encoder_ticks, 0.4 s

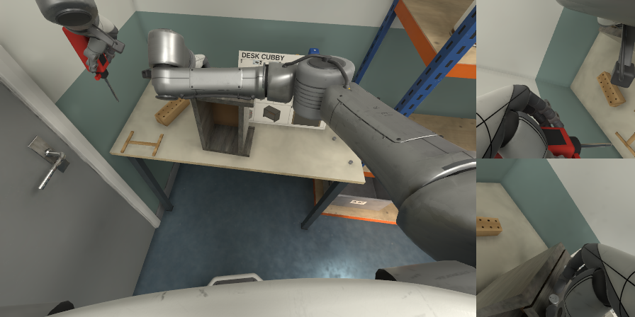R joints 76 12 -75 77 36 -98 80, 718 49 1105, -1 -31 -95, 99 -14 3, 9, tips 17 33 122, 18 69 123, 7 47 80, -11 44 71. L joints 115 65 -114 102 -113 62 -135, 665 296 1251, 9 52 -85, -98 21 3, 36, tips 14 -24 134, 26 -76 136, 7 -75 135, -11 -74 131. Torso joints 887. Base. Head -5 56. Camera 127 -5 1573, 55 -5 -83, -9 -100 0
2917,2190,1193,2928,2454,930,2954,9,17,33,122,18,69,123,7,47,80,-11,44,71,3361,2788,756,3210,766,2757,507,36,14,-24,134,26,-76,136,7,-75,135,-11,-74,131,887,0,0,2048,1990,2684

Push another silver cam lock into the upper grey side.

2915,2188,1192,2924,2456,933,2952,4,17,36,122,19,65,123,7,47,80,-11,44,71,3361,2788,756,3208,768,2757,505,20,29,-75,110,22,-44,123,6,-61,129,-10,-65,128,887,0,0,2048,1990,2684
